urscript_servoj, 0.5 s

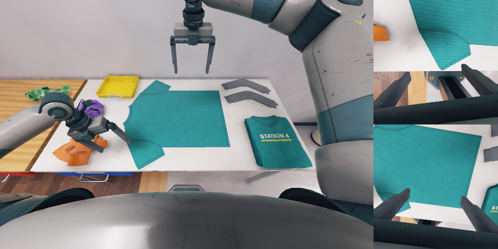R joints 100 16 -87 86 -81 97 -109, 630 -19 1179, 0 0 -100, 0 -100 0, 128. L joints 17 70 -24 137 83 -93 67, 356 339 973, -8 -21 -97, 24 -95 19, 128. Torso joints 805. Base. Head 0 57. Camera 125 2 1517, 54 0 -84, 0 -100 0
servoj([1.7444, 0.2772, -1.5107, 1.4968, -1.4130, 1.6895, -1.9072]) # right
rq_move(0) # right
servoj([0.2982, 1.2275, -0.4198, 2.3962, 1.4567, -1.6145, 1.1747]) # left
rq_move(0) # left
set_torso([0.805])
set_base([0.000, 0.000, 0.0000])
set_head([0.0005, 0.9997])

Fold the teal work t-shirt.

servoj([1.7450, 0.2772, -1.5101, 1.4968, -1.4122, 1.6899, -1.9068]) # right
servoj([0.5889, 1.1455, -0.8334, 2.4270, 1.3643, -1.5607, 1.2907]) # left
set_base([0.000, 0.000, -0.0002])
set_head([-0.0007, 0.9990])
